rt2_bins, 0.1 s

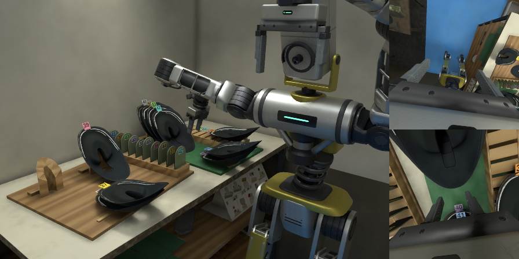R -142 -589 128, 0 -26 -96, -100 -1 0, 52. L 395 84 531, 0 0 -100, 0 -100 0, 110. Base. Camera 1032 366 628, -74 -60 -31, -63 78 1

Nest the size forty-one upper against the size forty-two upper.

0 128 138 128 141 128 130 135 128 128 128 128 128 128 0 128 128 128
